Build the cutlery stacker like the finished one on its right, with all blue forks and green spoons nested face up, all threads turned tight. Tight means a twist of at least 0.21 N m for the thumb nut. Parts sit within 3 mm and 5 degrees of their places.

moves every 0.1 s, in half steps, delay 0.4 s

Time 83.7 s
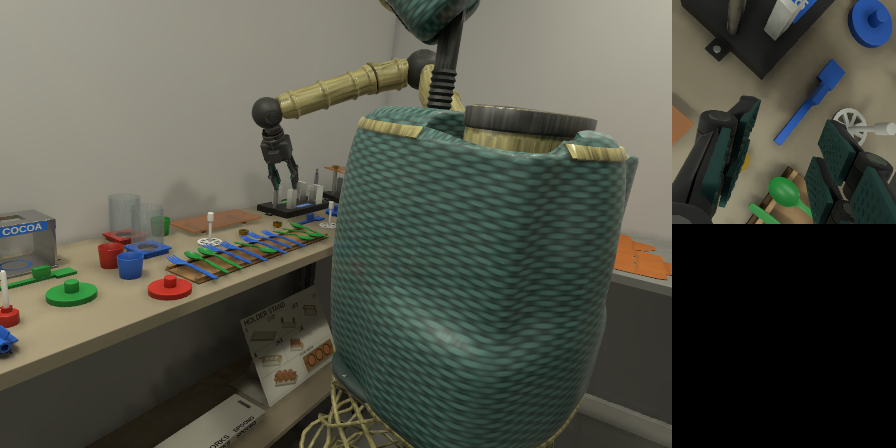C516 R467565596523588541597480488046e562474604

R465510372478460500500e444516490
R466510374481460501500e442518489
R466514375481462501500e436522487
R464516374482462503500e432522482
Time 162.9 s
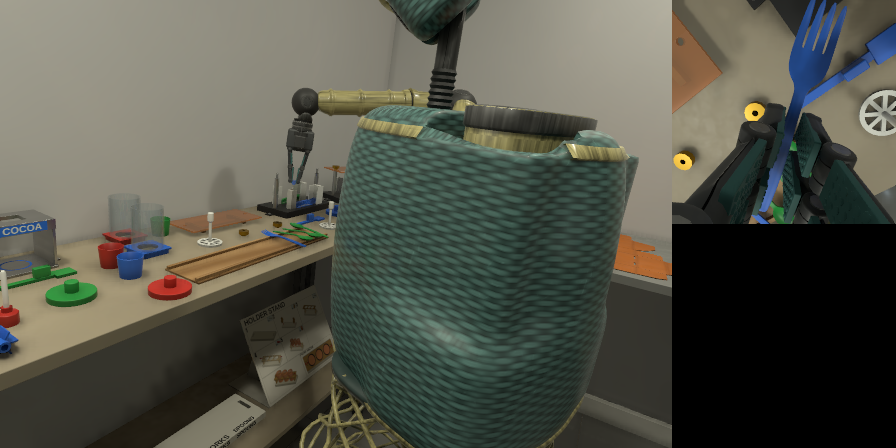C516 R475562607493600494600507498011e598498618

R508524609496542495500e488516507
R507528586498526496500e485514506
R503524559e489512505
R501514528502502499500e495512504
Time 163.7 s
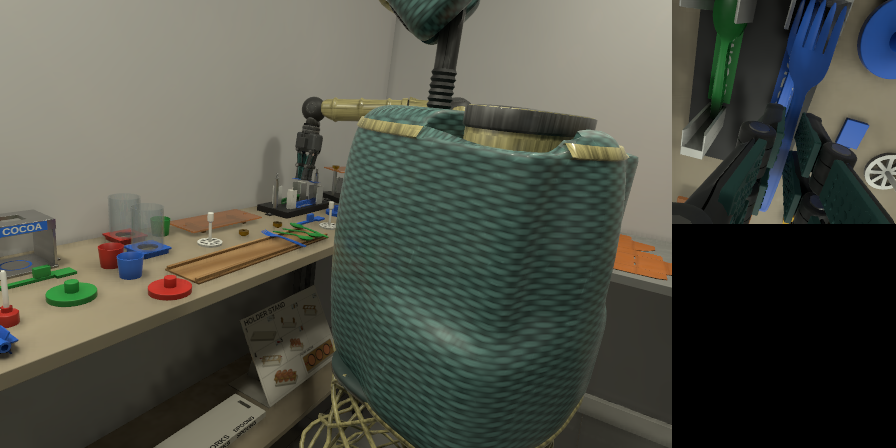C516 R479569651493599488583499445011e598504620

hold
R499522498
R499542498
R500552500503498501500
R500552500504498500500e500520506
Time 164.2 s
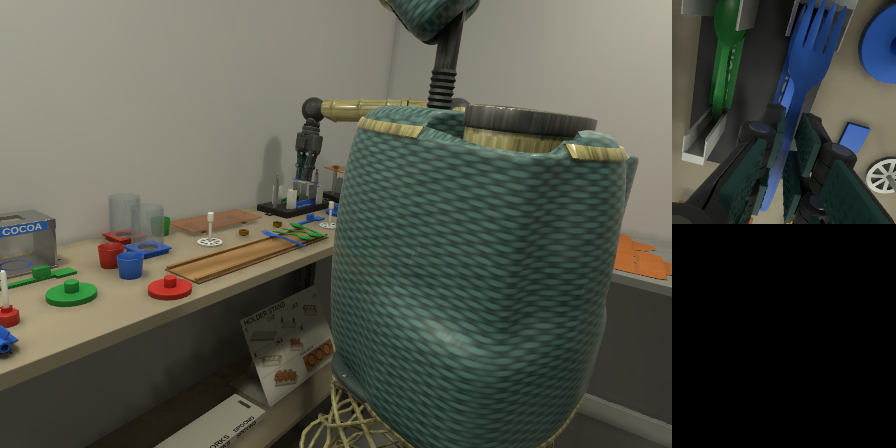C516 R479569651493599489583499444011e597505621

R500544496509500494500e493514505
R498538496513500490500
R496536495517500489500
R498534494515500489500
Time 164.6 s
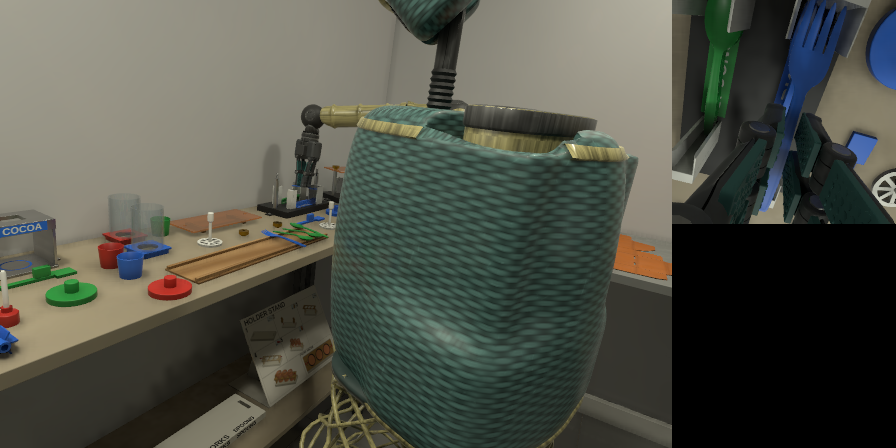C516 R479576651493599490583500445011e597507621

R498520496510500494500
hold
hold
hold
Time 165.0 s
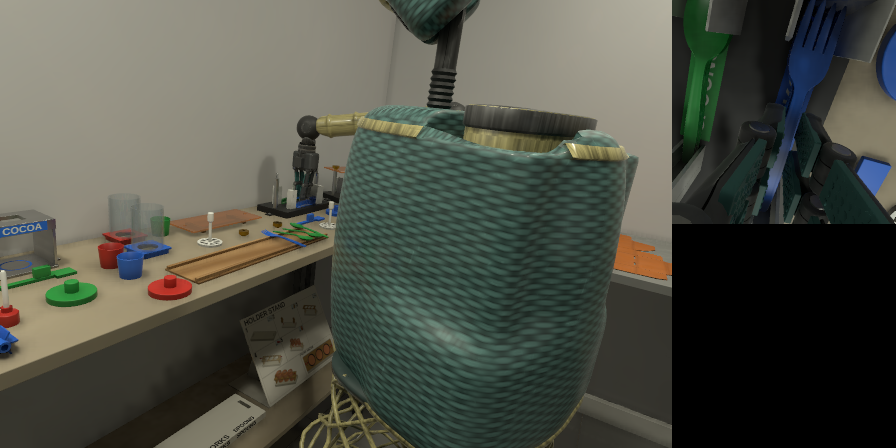C516 R479586651499600498583500445011e594508622

R500498500500500500535
hold
hold
R499500498
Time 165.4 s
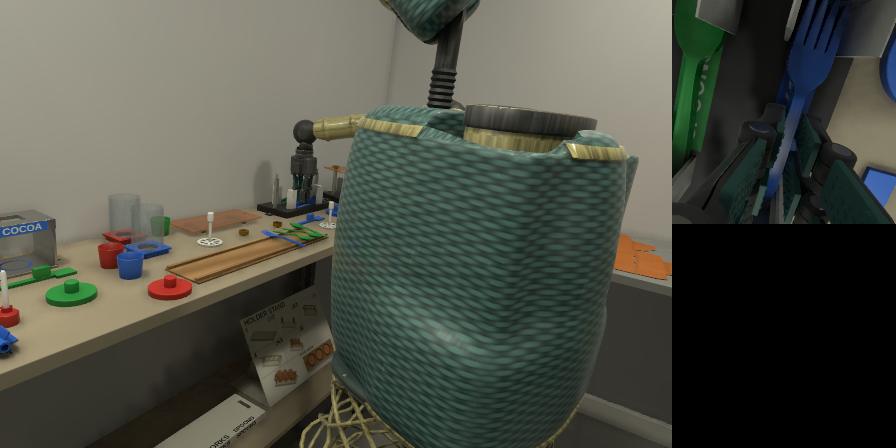C516 R479588650502600503583500445011e592507622

hold
hold
hold
hold
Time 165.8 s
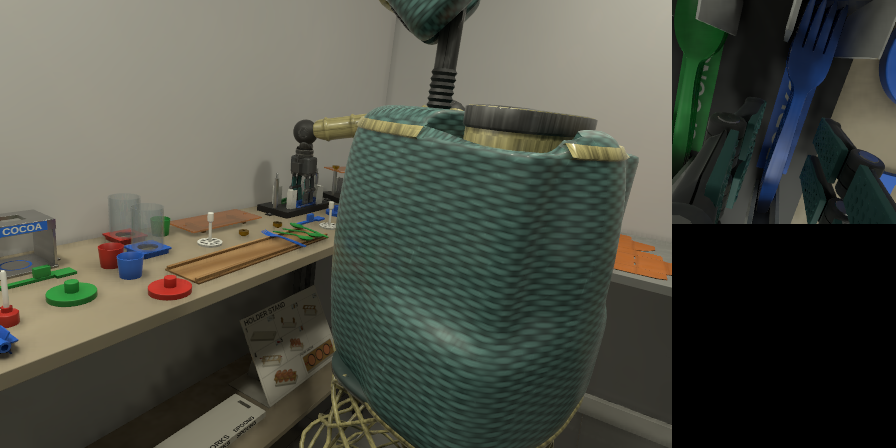C516 R479588650502600503583500445045e592507622

R500490500
R500460500e505488496
R499430492e508476493
R498406468e510462487
R498402442500494500500e515456483
R499416412500476500500e519460484
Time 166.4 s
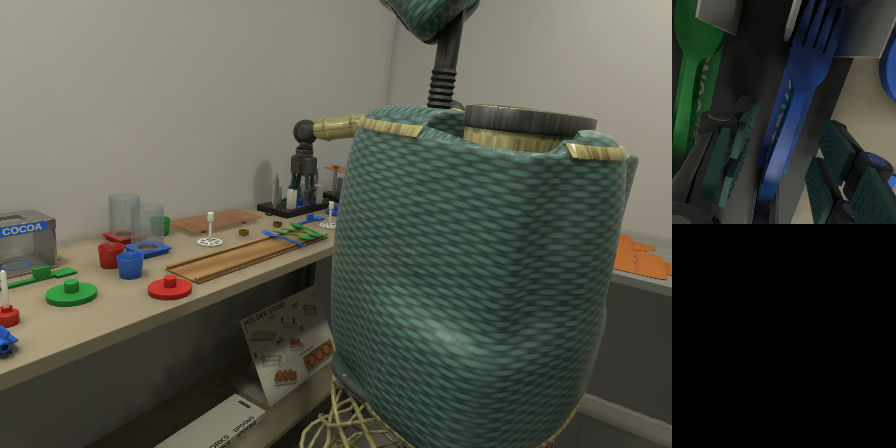C516 R479588650502600503583500445047e592506621

R500438390500458500500e519472488
R498456380500444500500e516480491
R499472375498436501500e510486494
R499482371498430501500e502490495
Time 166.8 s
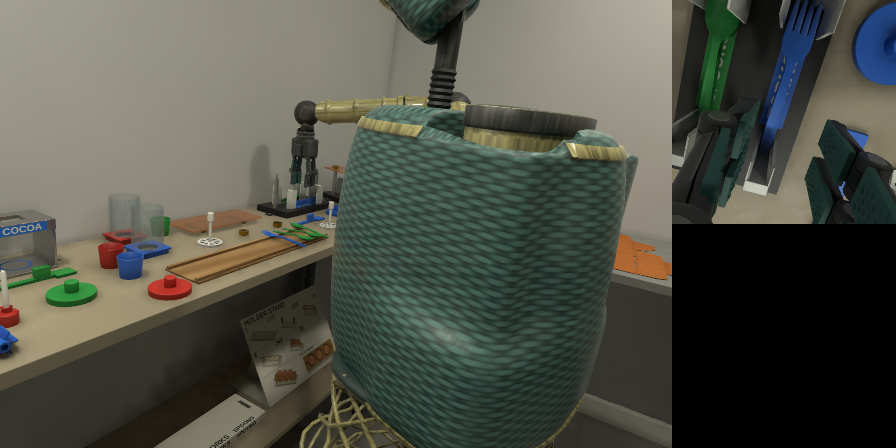C516 R479570644501600503584500446047e595499619

R498492369500426500500e497494497
R498502369500424500500e487498501
R498510369500424500500e479500502
R498518369500426500500e471500503
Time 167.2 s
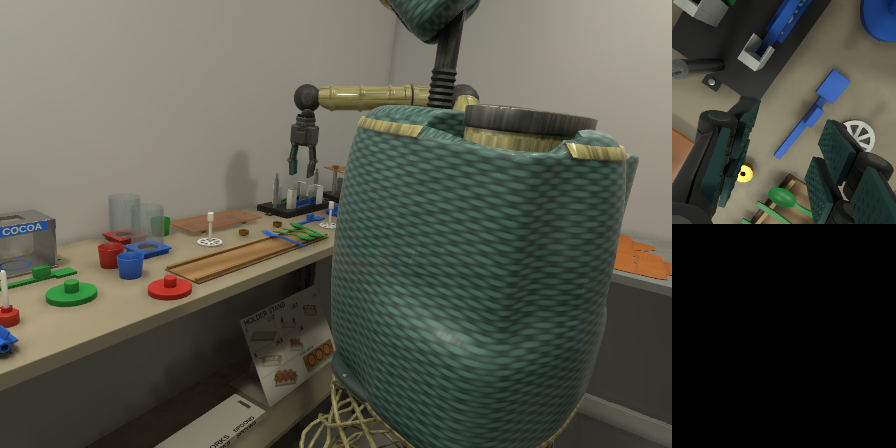C516 R479559619499600504598501482046e599494617

R499528371500428500500e462502503
R499540375500432500500e452506504
R497552382503440501500e444510506
R497568393501454502500e438514506
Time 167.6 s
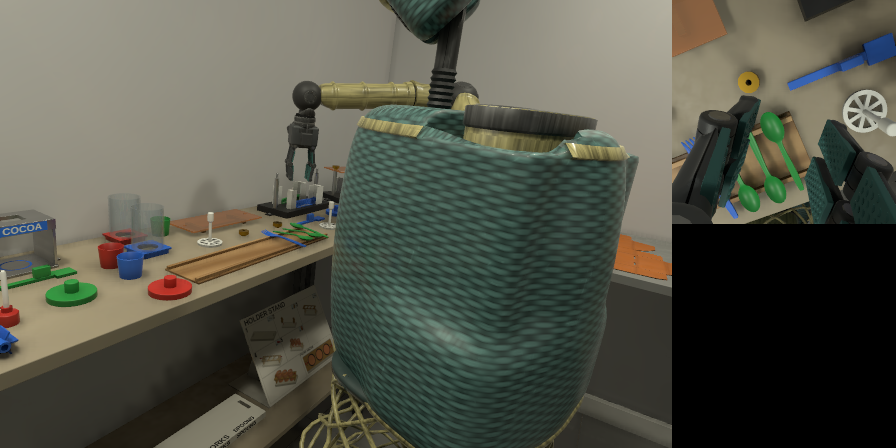C516 R478559591497600505593501536046e597493616

R499578412500472500500e438520508
R500574442497486499500e449524508
R501558465e465522505
R500530485498500501500e486514503
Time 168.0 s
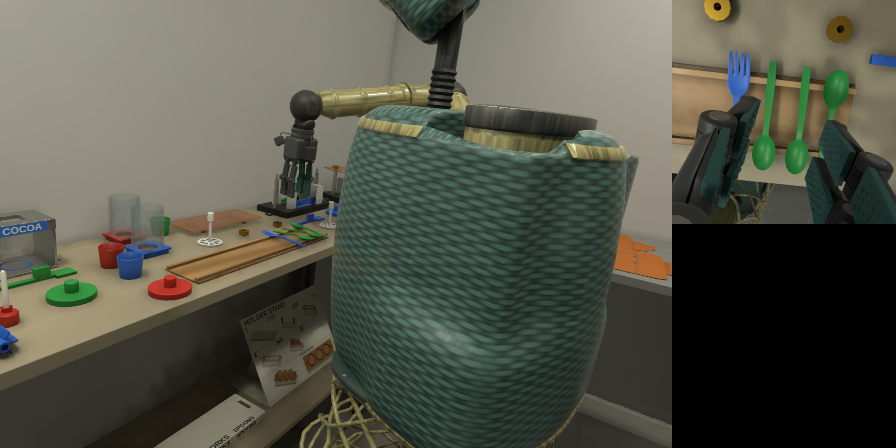C516 R478567565494600505564500576046e587493617

hold
hold
hold
R495524504500500500474
